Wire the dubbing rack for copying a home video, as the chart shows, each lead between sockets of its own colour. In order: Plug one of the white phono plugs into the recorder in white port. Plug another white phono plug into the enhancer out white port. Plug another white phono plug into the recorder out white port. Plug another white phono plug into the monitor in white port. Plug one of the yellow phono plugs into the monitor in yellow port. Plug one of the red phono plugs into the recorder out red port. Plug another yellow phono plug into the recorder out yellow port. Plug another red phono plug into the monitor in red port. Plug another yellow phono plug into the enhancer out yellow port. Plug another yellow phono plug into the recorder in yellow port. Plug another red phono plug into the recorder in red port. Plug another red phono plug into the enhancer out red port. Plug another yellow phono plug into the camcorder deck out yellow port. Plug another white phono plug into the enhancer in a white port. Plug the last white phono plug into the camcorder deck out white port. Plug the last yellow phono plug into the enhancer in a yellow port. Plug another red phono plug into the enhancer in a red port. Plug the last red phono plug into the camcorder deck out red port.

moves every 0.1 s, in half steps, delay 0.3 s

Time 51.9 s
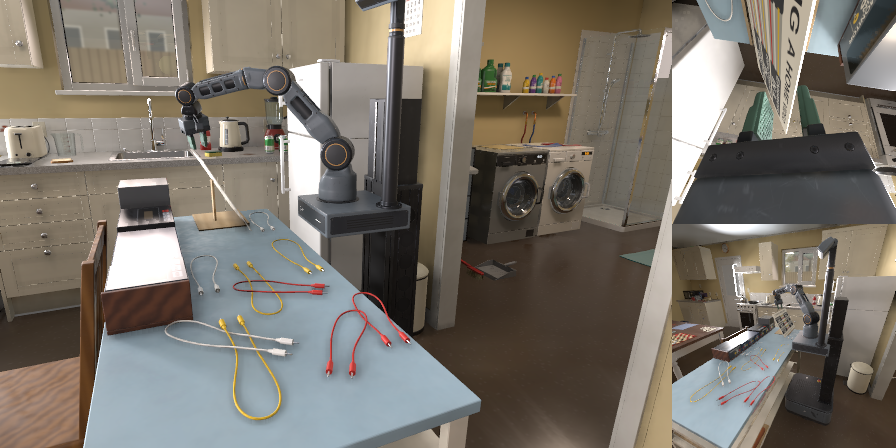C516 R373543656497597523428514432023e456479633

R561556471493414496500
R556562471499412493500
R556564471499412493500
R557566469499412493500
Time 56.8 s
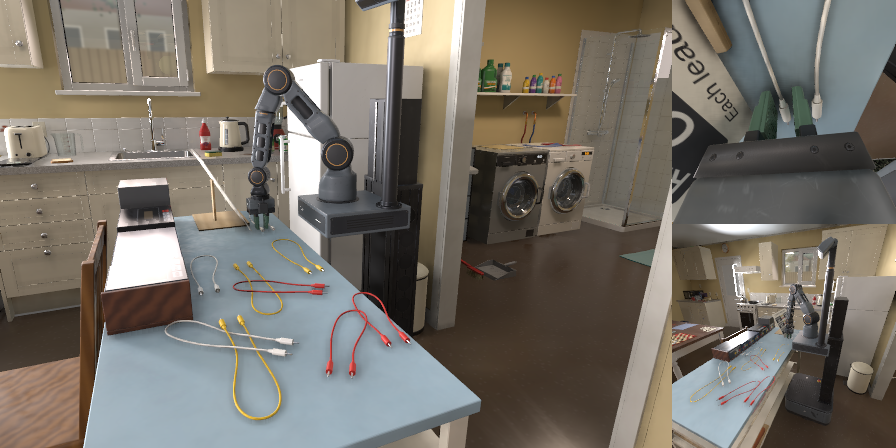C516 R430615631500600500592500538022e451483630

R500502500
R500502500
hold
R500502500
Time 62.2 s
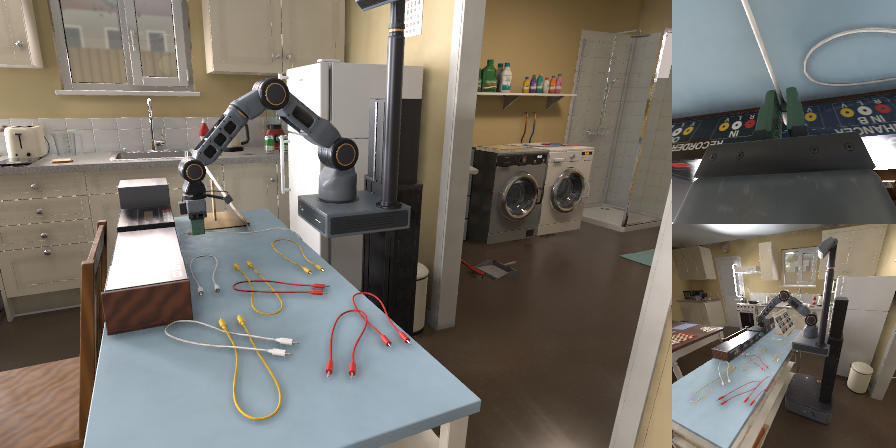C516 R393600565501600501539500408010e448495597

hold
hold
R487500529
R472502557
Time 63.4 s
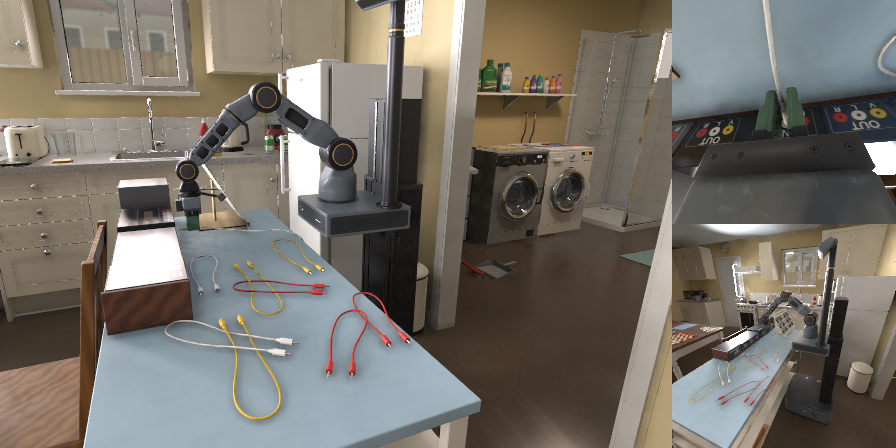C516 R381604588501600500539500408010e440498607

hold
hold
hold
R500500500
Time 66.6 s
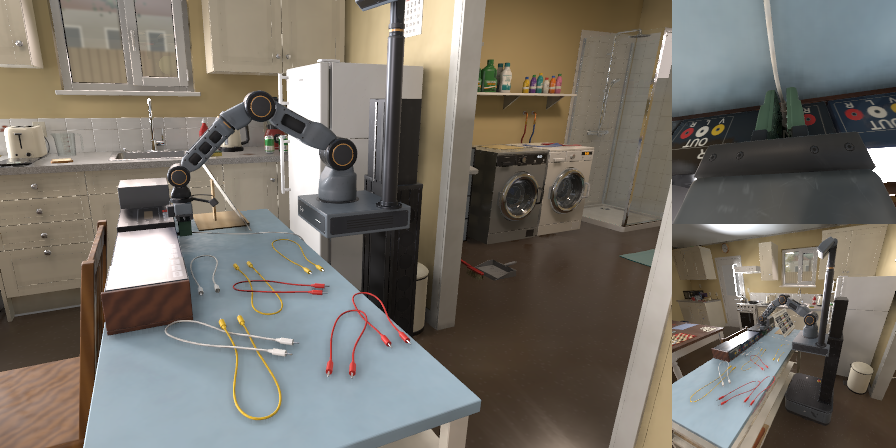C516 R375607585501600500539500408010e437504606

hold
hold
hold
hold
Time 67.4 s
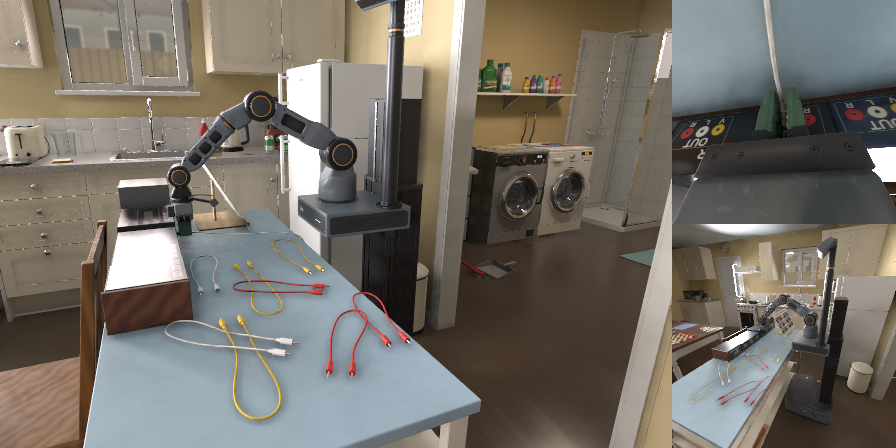C516 R375607585501600500539500408010e437504606

hold
hold
hold
hold
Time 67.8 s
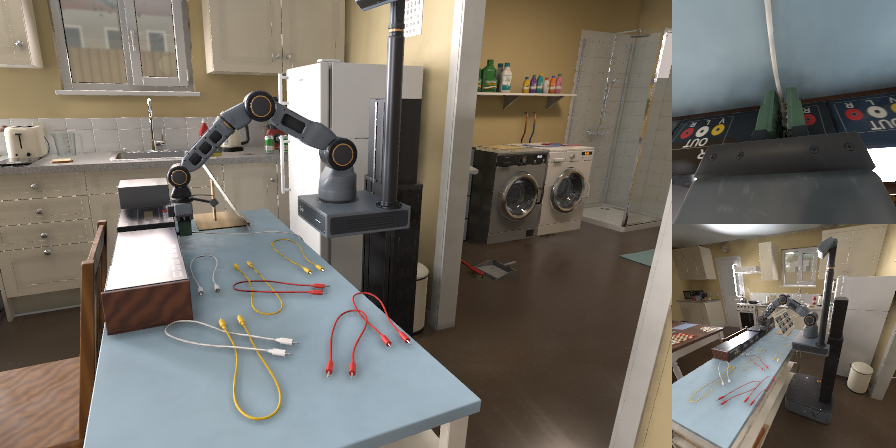C516 R375607585501600500539500408010e437504606

hold
hold
hold
hold
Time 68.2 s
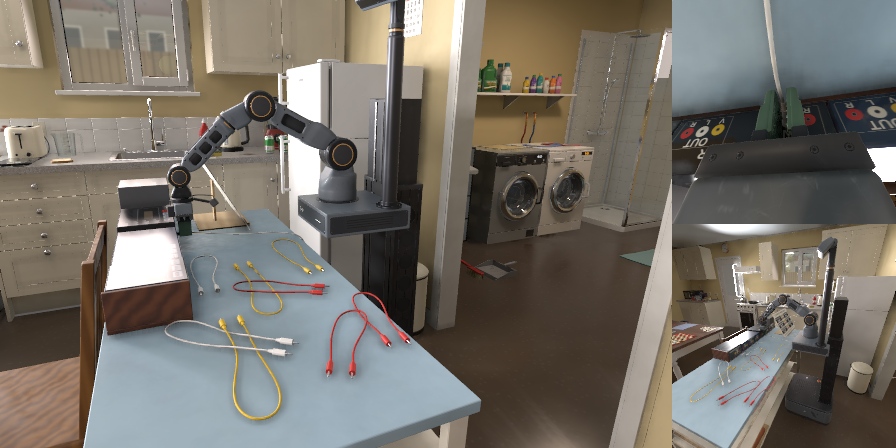C516 R375607585501600500539500408010e437504606

hold
hold
hold
hold
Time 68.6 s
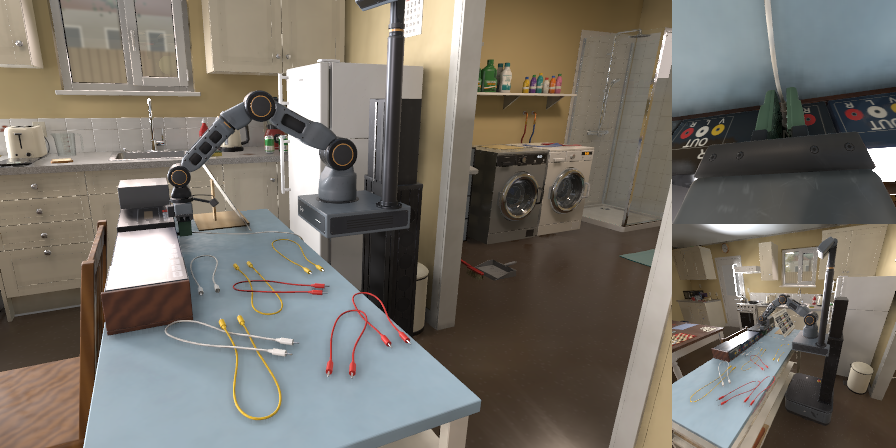C516 R375607585501600500539500408010e437504606

hold
hold
hold
hold
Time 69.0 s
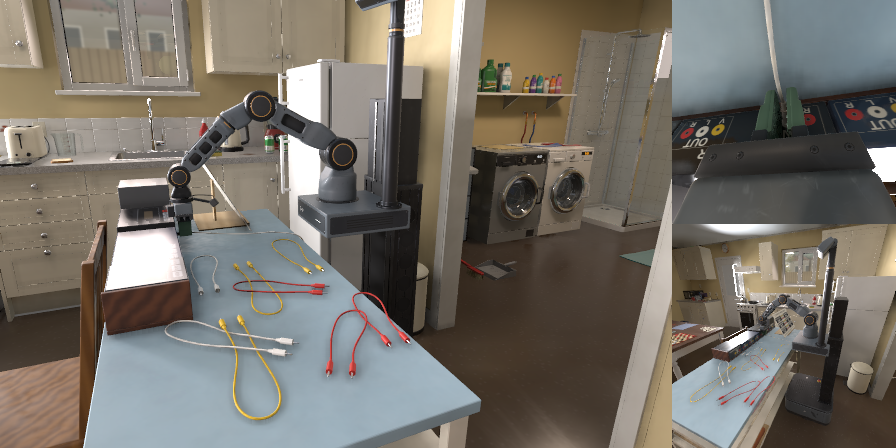C516 R375607585501600500539500408010e437504606

hold
hold
hold
hold
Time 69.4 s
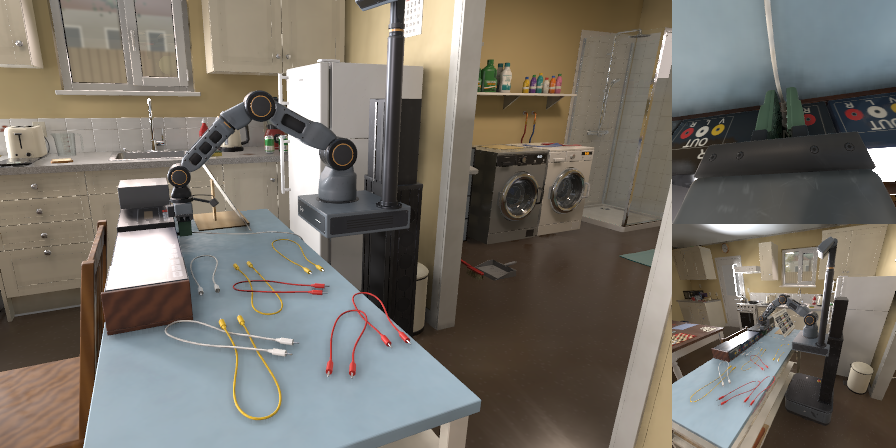C516 R375607585501600500539500408010e437504606

hold
hold
hold
hold
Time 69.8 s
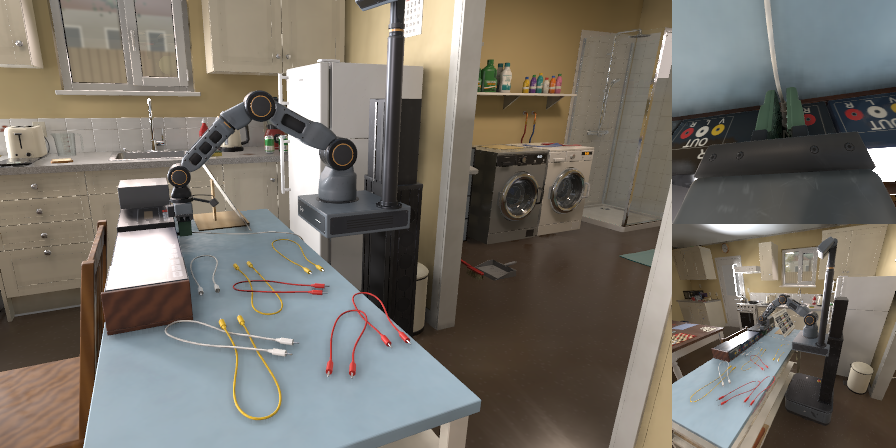C516 R375607585501600500539500408010e437504606

R500500500
hold
hold
hold
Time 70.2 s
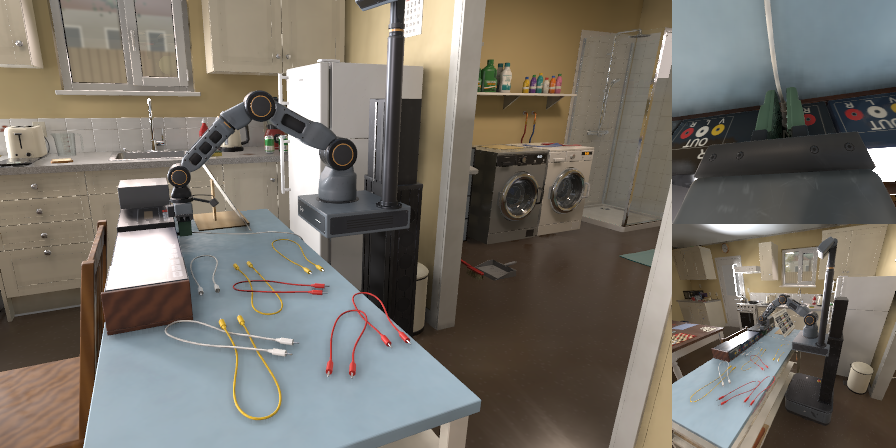C516 R375607585501600500539500408010e437504606

R500500500500500500510
R500500500500500500506
hold
hold
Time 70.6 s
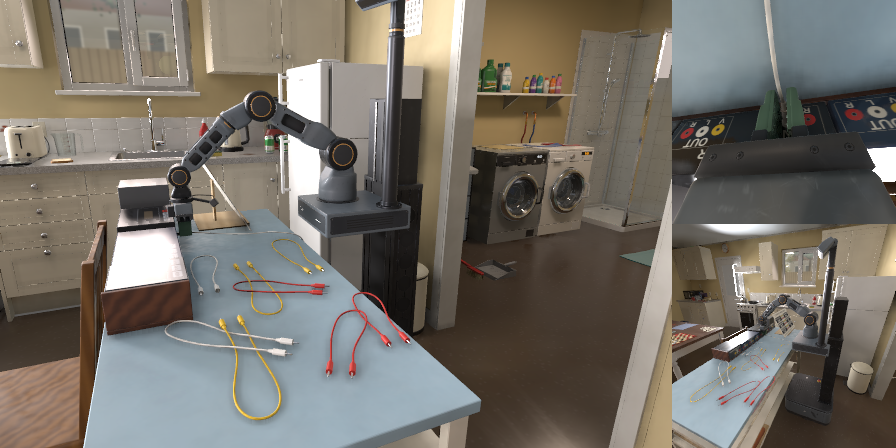C516 R375607585501600500539500408010e437504606

hold
hold
hold
R507472504
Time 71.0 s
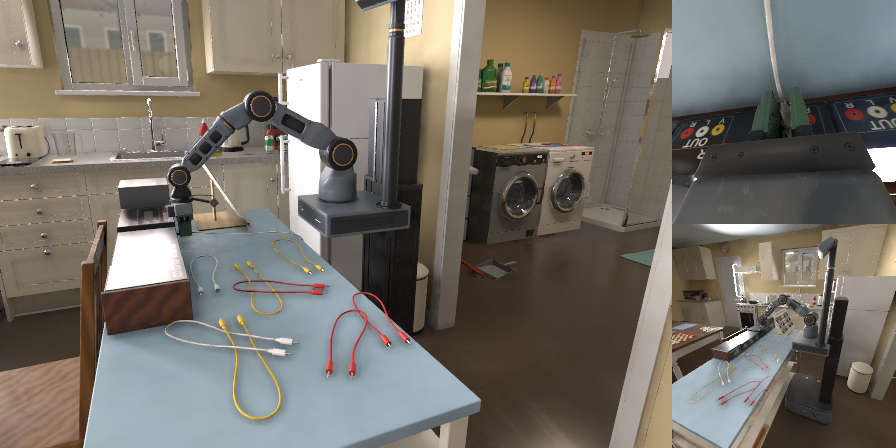C516 R375607585501600500539500408016e437504606

R519448503500502500505
R554456501500506500500
R591484499501512498500
R613498505501516498500
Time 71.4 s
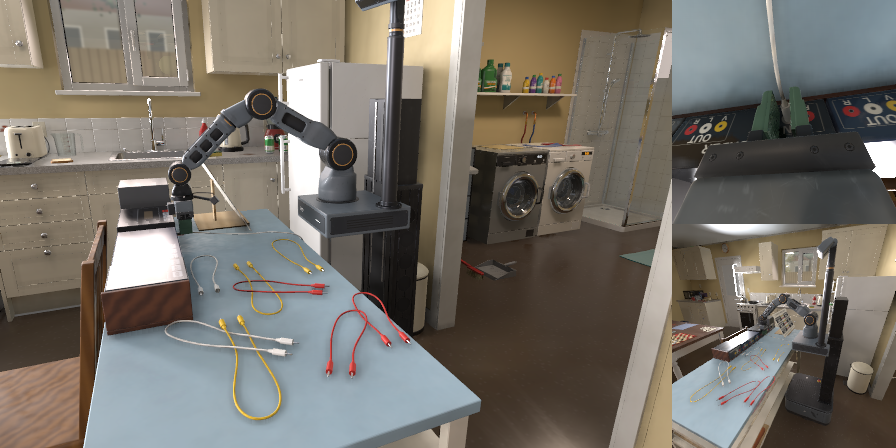C516 R377602586501600500539500408016e440499607

R616500516500516500500
R618502529500516500500
R618504538500516500500
R615504543498518499500
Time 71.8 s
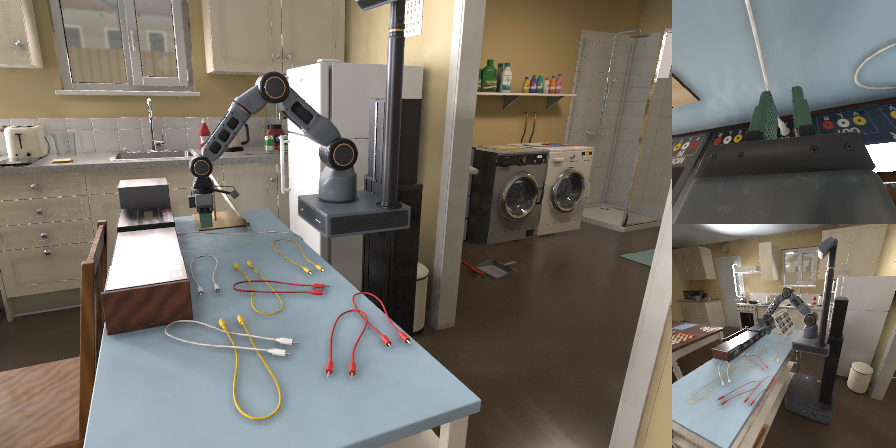C516 R402600588501600500527500404021e451486608

R610504545498516499500
R587502537500512500500
R559502525500510500500
R531502514
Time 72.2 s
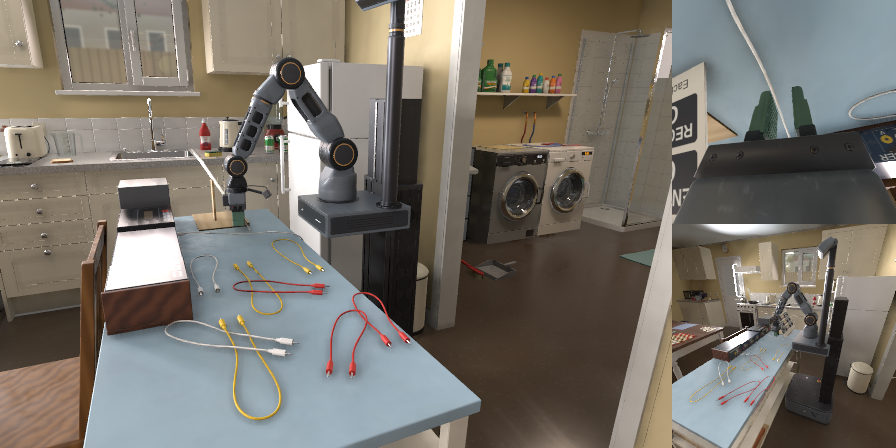C516 R424601596500600499517499401021e462477612

hold
hold
hold
B499500500
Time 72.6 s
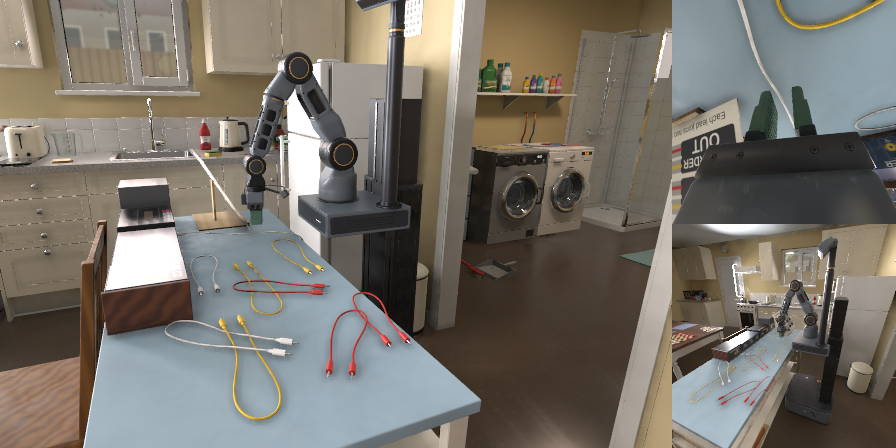C516 R432601600500600499512499401021e466475614

B490500500
B476500500
B462500500
B454500499
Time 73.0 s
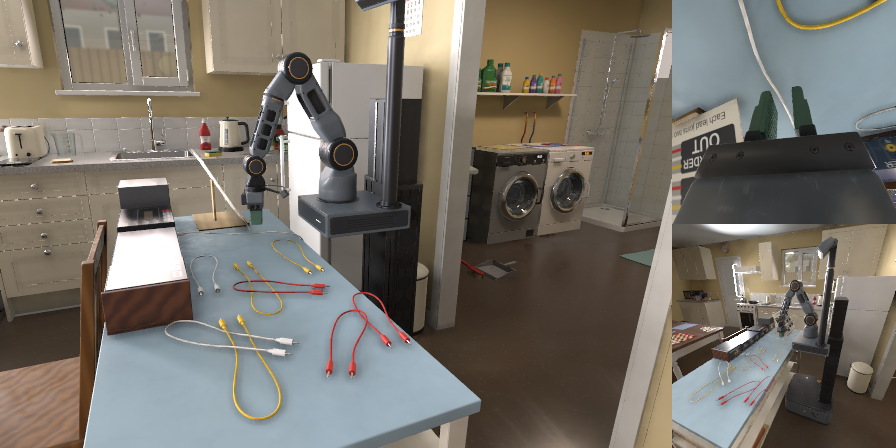C516 R434601601500600500512500401021e467475614

B456500499
B464500499
B480500500
hold
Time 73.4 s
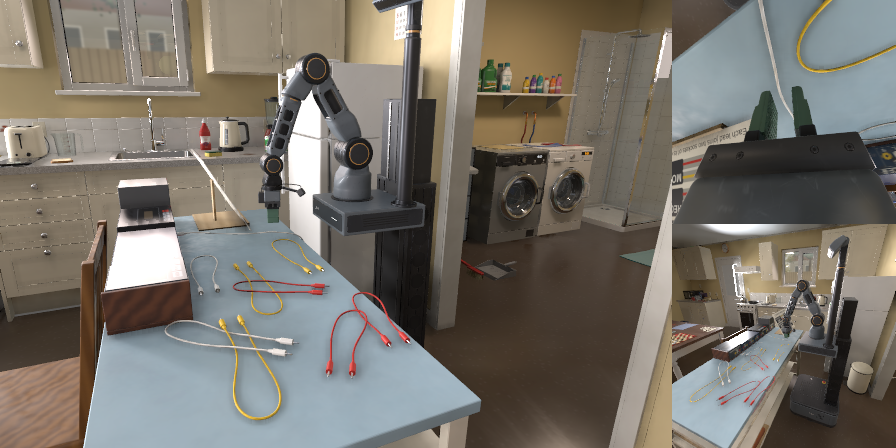C516 R452601608500600499512499401021e484475621

hold
hold
hold
hold
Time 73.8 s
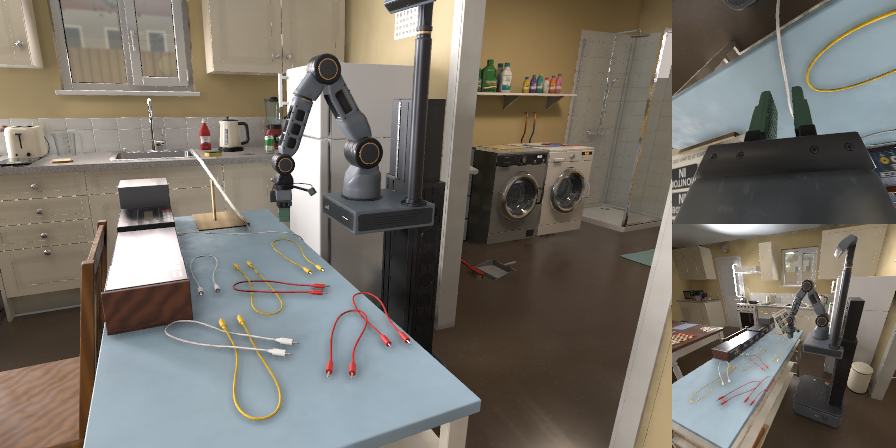C516 R454601609500600499512499401021e489475623

R503504499500500500497
R521522502
R539544503
R537554503
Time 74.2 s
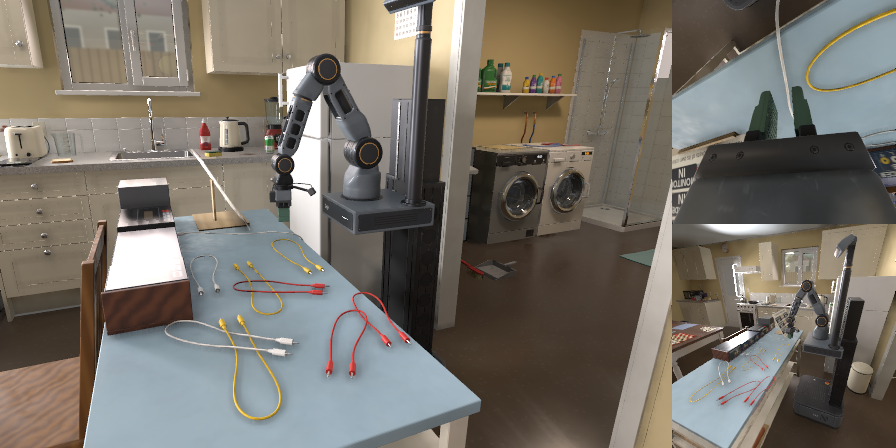C516 R455601609500600499512499401021e488475623

R521552502
R511540501
R504524500
R500512500
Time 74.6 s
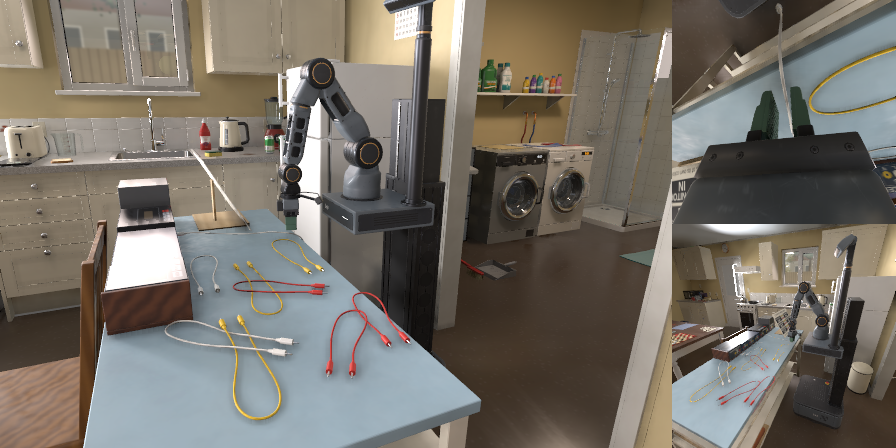C516 R461612610500600500512500401018e481480619

R498508499
R498506499
R500506500
hold
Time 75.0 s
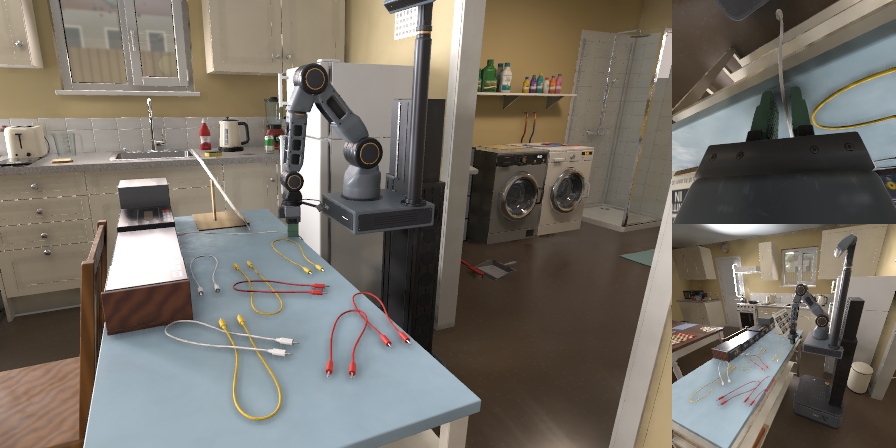C516 R462616610500600500512500401018e478483617

hold
R500500500500500500497
hold
hold
R500500500500500500497
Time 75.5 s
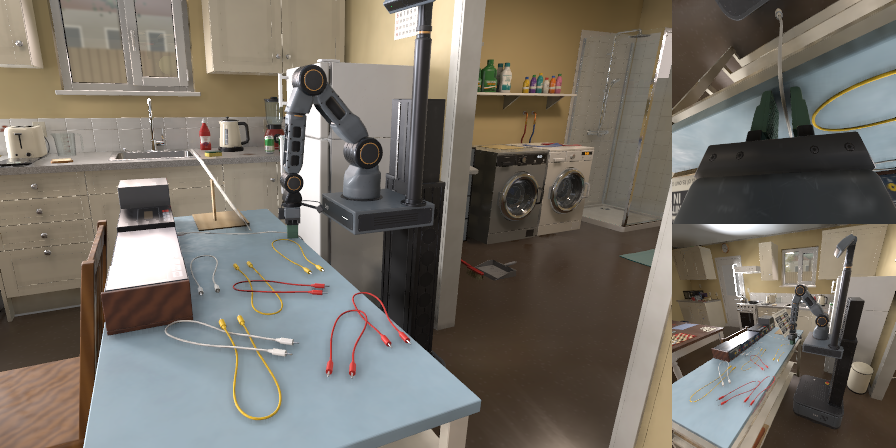C516 R462616610500600500512500401018e477483617

hold
R500500500500500500497
hold
R500500500500500500497
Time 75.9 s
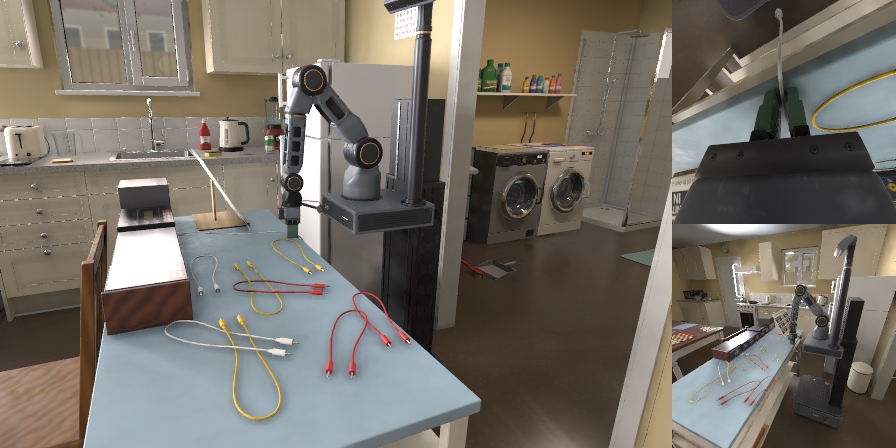C516 R462616610500600500512500401010e477483617

hold
R502500501500500500497
hold
hold
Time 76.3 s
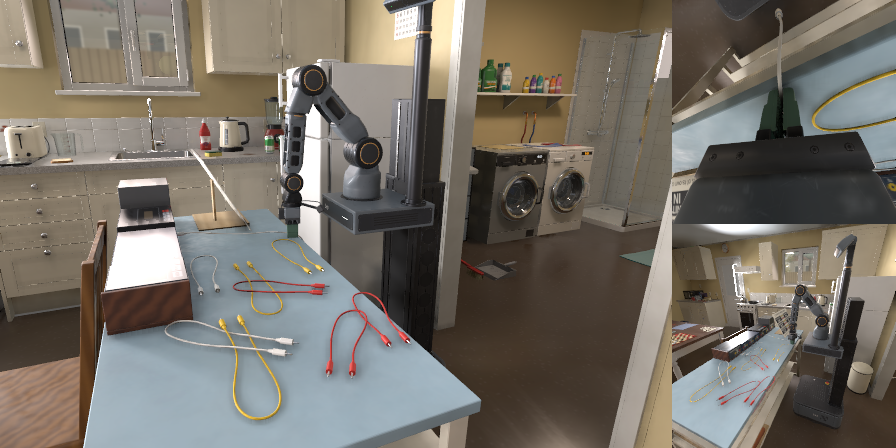C516 R462616610500600500512500401004e477483617

hold
hold
R500472500500500500508
R498442499
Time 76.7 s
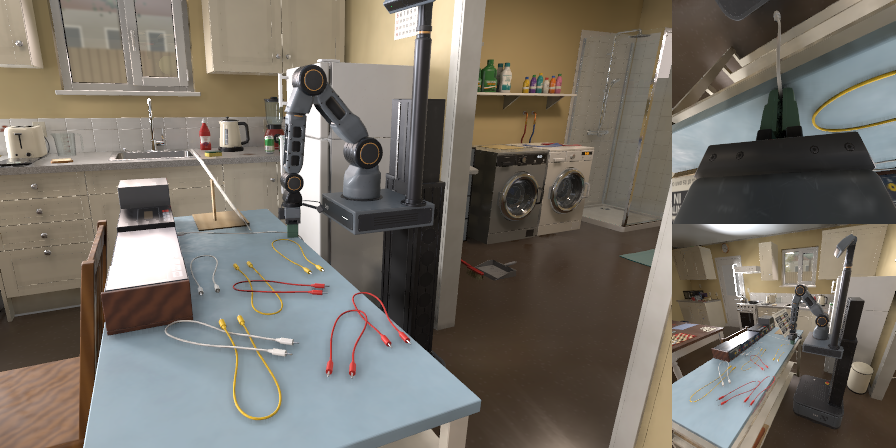C516 R462616610500600500512500401003e477483617

R494424499500502500500
R484418496501506498500
R465404493501512498500
R451392490502518501500
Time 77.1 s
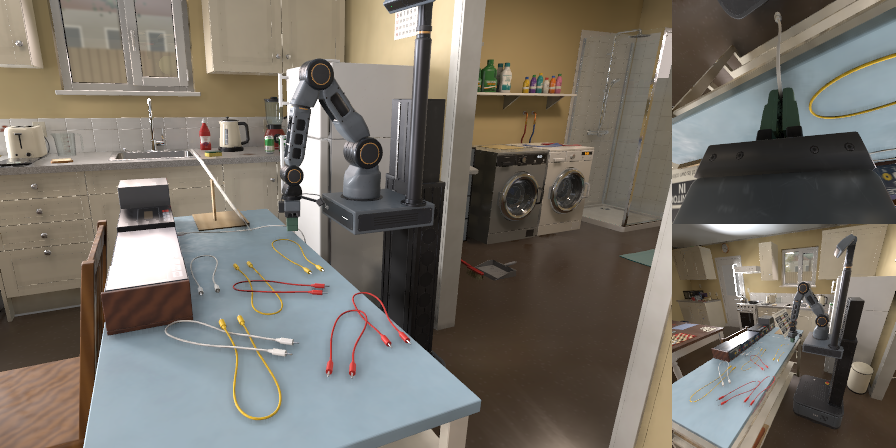C516 R461606610500600499512499401004e487476621

R444388482502526501500
R443396470500538500500
R446422449500560500500
R452450432500580500500
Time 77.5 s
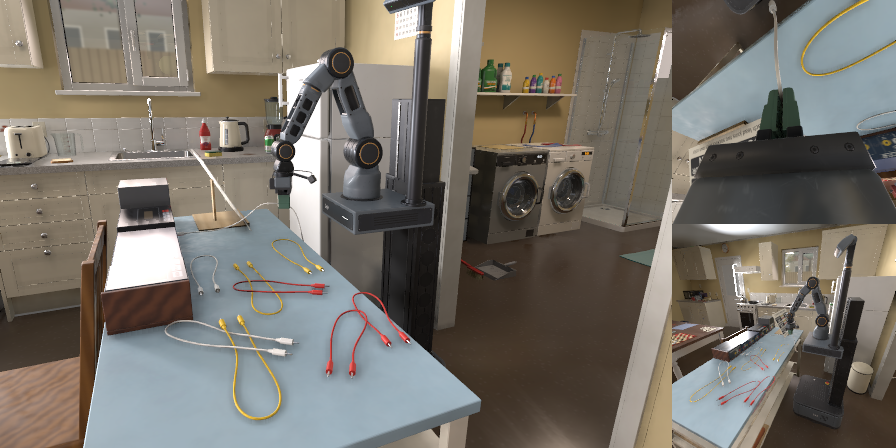C516 R451581606500600500495500400004e502468627

R457468423498588499500
R460478427497588501500
R463502442499586502500
R466530462500580500500
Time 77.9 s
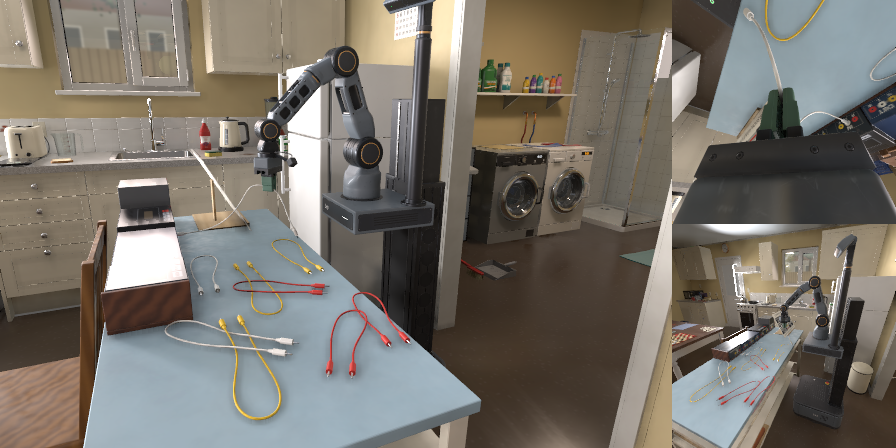C516 R442571594500600500447500415004e502469625

R475558491498558499500
R486578518497536501500
R497582532499520502500
R499578536500512500500
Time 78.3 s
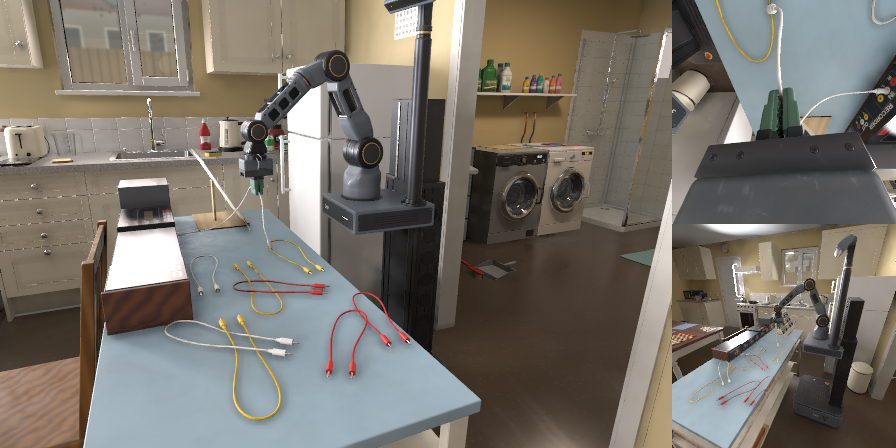C516 R435576586501600500410501456004e493474618

R500576538500508500500
R498574538499506502500
R501576537500506500500
R500572534502506501500
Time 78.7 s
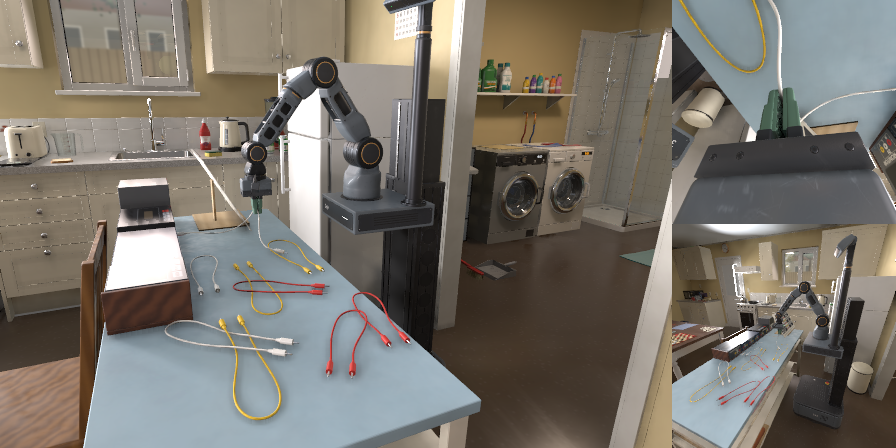C516 R434593593501600500406500467004e484479617

R501564532502506501500
R502552526500506500500
R501536516
R500522504
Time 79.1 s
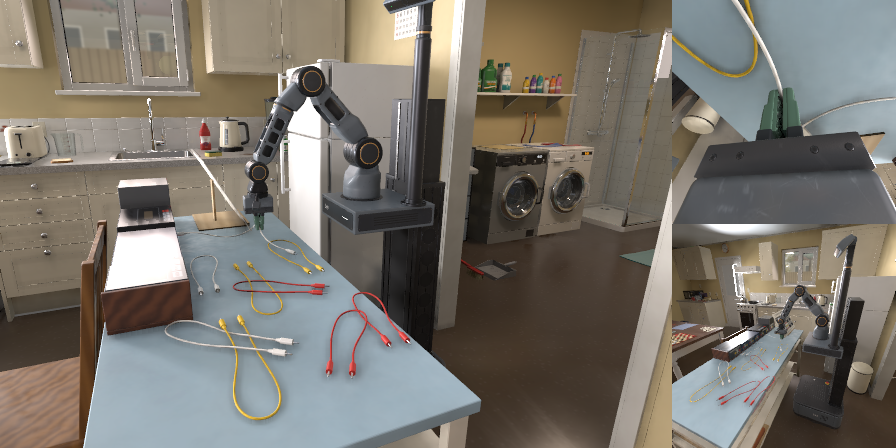C516 R434609600500600500404500471004e474486617

R500512500
R500510500
R500508500
R500506500
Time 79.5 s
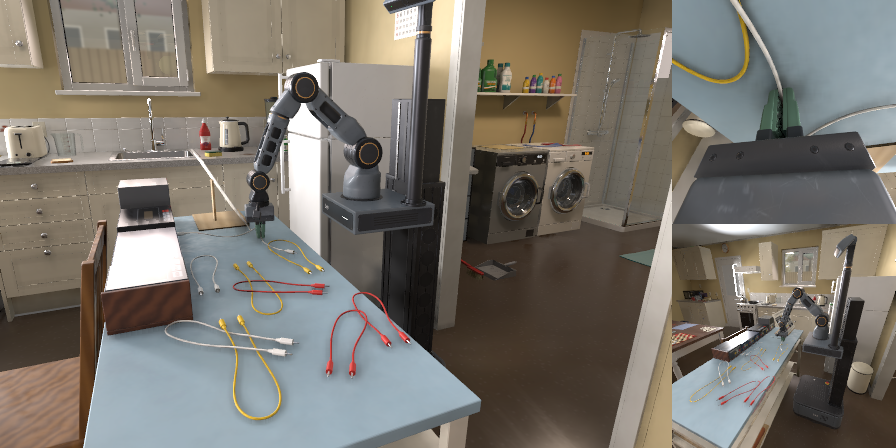C516 R434615602500600500404500473004e470490616

R500504500
hold
hold
hold
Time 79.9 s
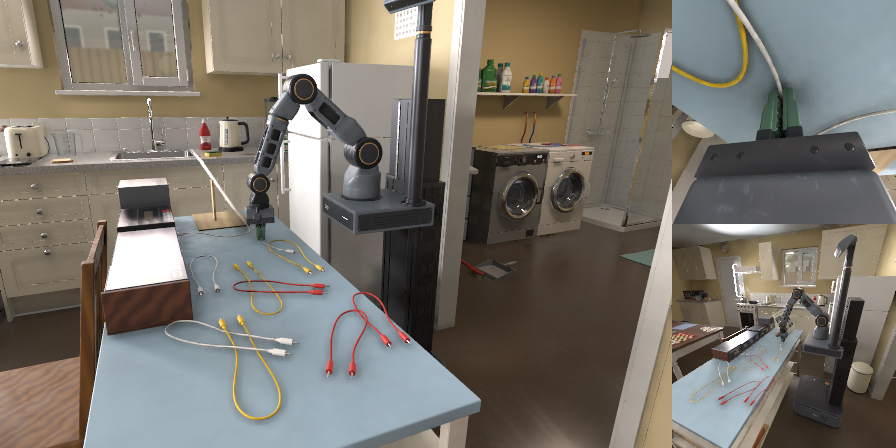C516 R435616602500600500404500473004e470491616

R498500499500500500518
hold
R500500500
hold
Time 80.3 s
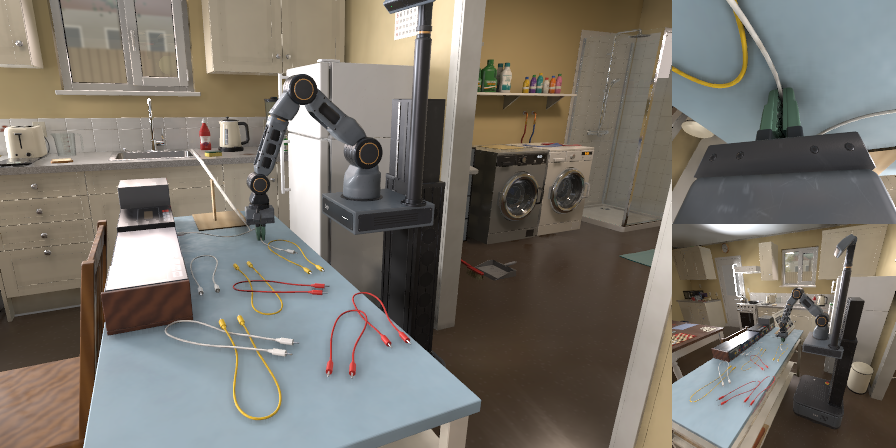C516 R434616602500600500404500473004e470491616

hold
hold
hold
hold
